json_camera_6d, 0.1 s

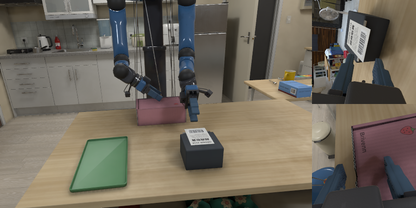R 12 -43 1104, 81 52 26, 8 35 -93, 66. L 149 44 839, 4 74 -67, 0 67 75, 34. Base. Camera 1247, -4 -94 -35
{"right": {"position": [0.012, -0.043, 1.104], "rotation": [0.575, -0.782, -0.240, 0.082, 0.347, -0.934], "gripper": 0.066}, "left": {"position": [0.149, 0.044, 0.839], "rotation": [-0.999, 0.027, -0.028, -0.003, 0.667, 0.745], "gripper": 0.034}, "base": [0.000, 0.000, 0.000]}

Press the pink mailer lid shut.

{"right": {"position": [0.013, -0.042, 1.104], "rotation": [0.577, -0.781, -0.241, 0.082, 0.348, -0.934], "gripper": 0.066}, "left": {"position": [0.140, 0.045, 0.838], "rotation": [-0.998, 0.056, -0.043, 0.005, 0.666, 0.746], "gripper": 0.034}, "base": [0.000, 0.000, 0.000]}
